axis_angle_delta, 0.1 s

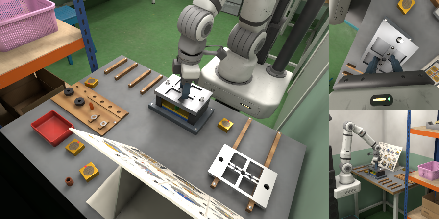R 395 -65 97, 0 0 -100, 77 64 0, 38. Camera 850 153 545, -57 -36 -74, -58 81 6

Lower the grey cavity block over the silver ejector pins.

position: 0.0 0.0 0.0; gripper: 0.0
